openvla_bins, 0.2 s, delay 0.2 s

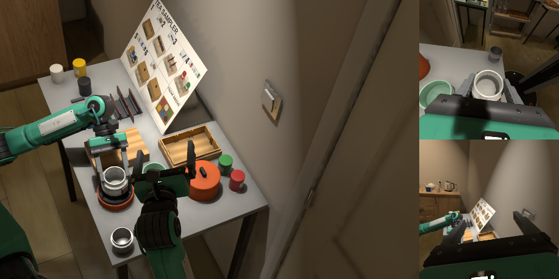R -100 28 1175, 1 -73 68, 96 -18 -21, 110. L -285 106 1558, 21 98 0, -93 20 -30, 65. Camera 1418, 9 -63 -78

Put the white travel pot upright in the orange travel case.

128 128 128 128 128 128 255 128 132 133 131 126 130 127
